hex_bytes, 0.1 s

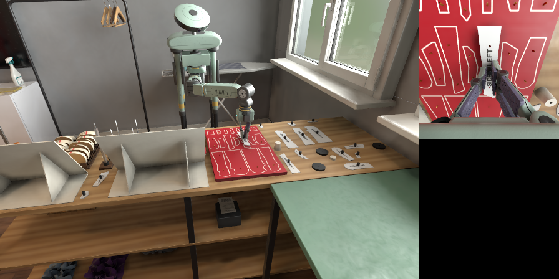R 167 613 1129, 0 100 0, 99 0 12, 9. Base. Camera 666, -2 49 87, 100 4 0

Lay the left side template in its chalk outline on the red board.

8047F9810800800800FF7800800800
